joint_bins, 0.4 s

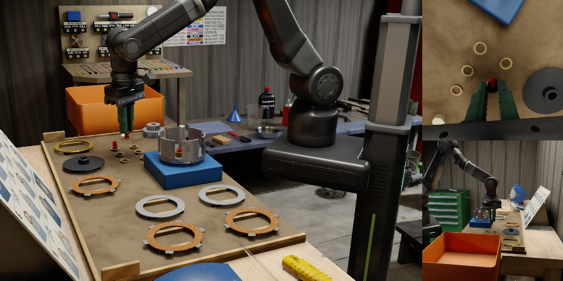R joints -48 43 77 0 60 52, 471 365 979, 0 0 -100, 5 100 0, 14. Torso joints 500. Base. Camera -251 1359 1357, 41 -86 -32, -90 -43 2

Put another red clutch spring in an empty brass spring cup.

99 96 151 127 137 164 27 128 128 128 128
